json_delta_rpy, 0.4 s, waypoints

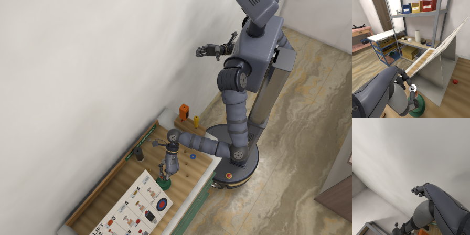R 265 -58 379, -5 96 28, 99 1 15, 96, tips 15 -12 123, 21 106 124, 4 106 125, -13 107 122, -28 104 102. L 256 601 167, 36 34 -87, 69 -73 0, 9, tips 18 -29 107, 18 -62 108, 6 -44 66, -10 -42 59, -21 -41 53. Camera -21 972 1500, 22 -46 -86, -92 -40 -2

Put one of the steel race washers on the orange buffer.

{"right": {"position": {"x": 0.3, "y": 0.2, "z": -0.1}}, "left": {"position": {"x": 0.0, "y": 0.4, "z": -22.0}, "grip": 0.06, "thumb": {"thumb_x": -0.3, "thumb_y": -1.5, "thumb_z": -1.6}, "index": {"index_x": 0.0, "index_y": 3.1, "index_z": -2.0}, "middle": {"middle_x": 0.0, "middle_y": -0.5, "middle_z": -0.5}, "ring": {"ring_x": -0.1, "ring_y": -0.1, "ring_z": -0.5}, "little": {"little_x": 0.0, "little_y": 0.0, "little_z": 1.0}}}
